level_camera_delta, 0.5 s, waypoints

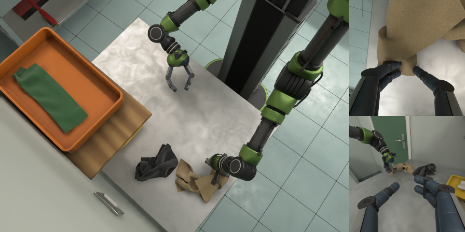R 19 1155 465, 8 26 -96, -100 0 -9, 30, tips 0 -24 146, 12 23 147, -12 23 147. L 176 1303 157, 3 100 -2, -88 3 47, 23, tips 0 21 145, 12 -19 147, -12 -19 147. Base. Camera 2141, 0 96 28, 100 0 0

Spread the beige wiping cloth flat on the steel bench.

R500500500500500500501t500500499i500500500m500500500 L497502502500500500483t500491500i500509500m500509500 B500500500
